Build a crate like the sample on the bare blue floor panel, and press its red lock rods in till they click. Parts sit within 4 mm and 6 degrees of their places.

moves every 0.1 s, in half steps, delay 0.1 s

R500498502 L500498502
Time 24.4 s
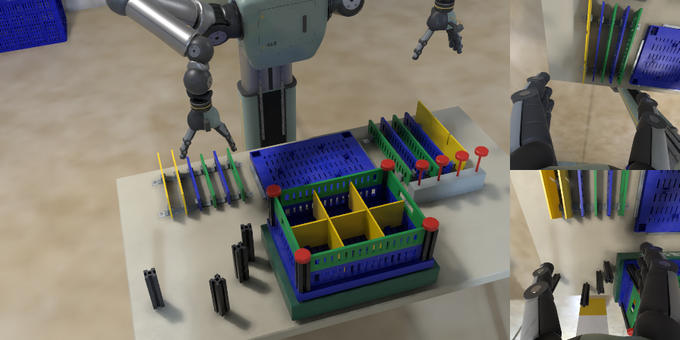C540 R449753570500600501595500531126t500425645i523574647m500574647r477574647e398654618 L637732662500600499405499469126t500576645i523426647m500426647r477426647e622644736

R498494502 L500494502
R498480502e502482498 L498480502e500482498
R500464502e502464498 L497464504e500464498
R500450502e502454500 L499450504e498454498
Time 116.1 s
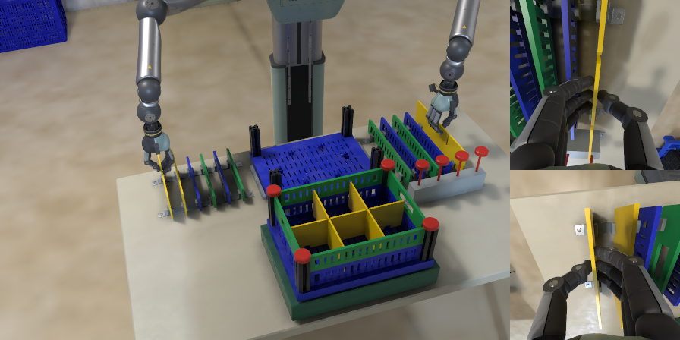C540 R400806614499600502596500527000t500490644i523506647m500506646r477507646e403690675 L650806655499600500596501527003t500512645i523491647m500491647r477491647e672688710

Lt500488494i500505497m500505497r500506497
Lt500477487i500511494m500511494r500511494
Lt500470480i500515492m500515492r500515492
Lt500471482
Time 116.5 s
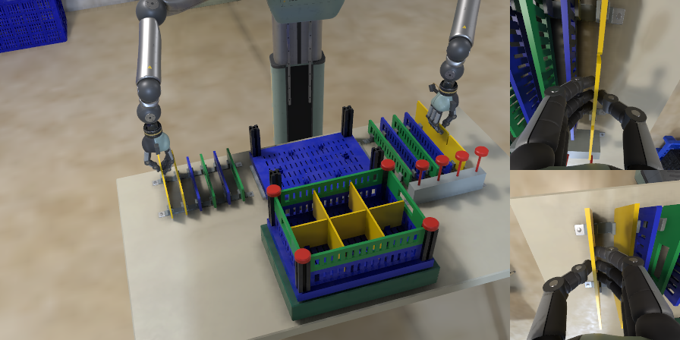C540 R400806614499600502596500527000t500490644i523506647m500506646r477507646e403690675 L650806655499600500596501527000t500510644i523493646m500493646r477493646e672688710

Li500515493m500515493r500515493
hold
hold
R500476502t500527484i500481490m500484492 L502476502
R502454502 L499452504
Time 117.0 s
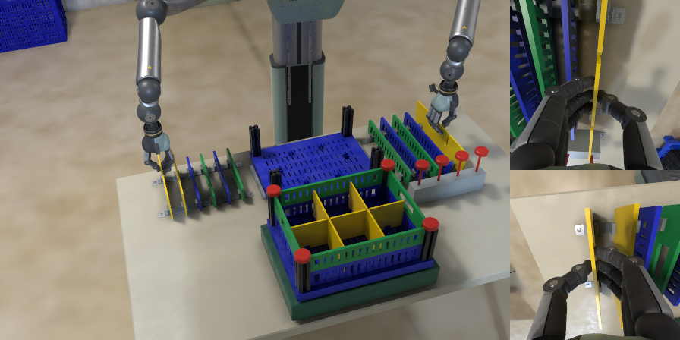C540 R400804614499600502596500527000t500490644i523506647m500506646r477507646e403690675 L650804655499600500596501527000t500509644i523493646m500493646r477493646e673688711

R507432504 L488428508500502500500
R513414507 L475416515500508500500
R531400508 L447416528500518500500
R547398511 L422432542502526500500
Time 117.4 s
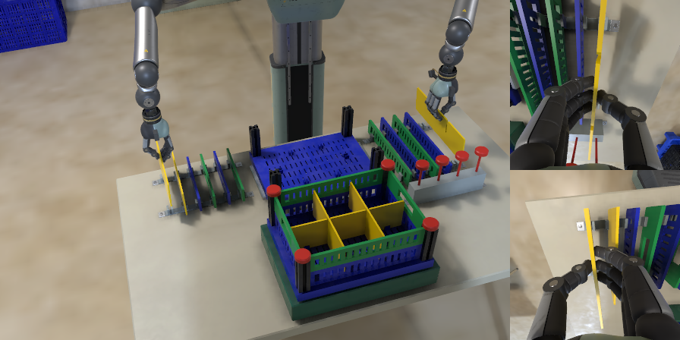C540 R402790615499600501596501527000t500490644i523506646m500506646r477507646e400685680 L646790657499600500597501523000t500509644i523493646m500493646r477493646e674684716

R566404515 L403460548502532500500
R580416518e496474507 L393484548504536501500
R595430517500500498500e502468498 L385494536504540501500
R602442518e511464488 L382496517504542501500e463488401
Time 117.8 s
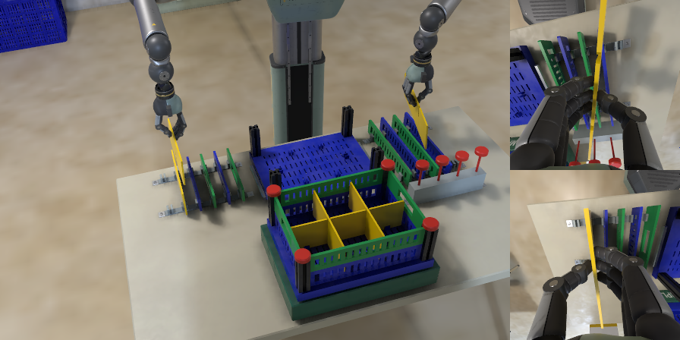C540 R420768618499600501596501527000t500490644i523506646m500506646r477507646e397677684 L620782667499600502600501494000t500509644i523493646m500493646r477493646e672682709

R608446521500500500500e516464481 L380498497504544503500e446490383
R608448523e522462474 L380496480504546503500e430492378
R600452522498500498500e526456472 L384496469502544502500e417494386
R592456520e528454473 L388496459501544504500e408494396
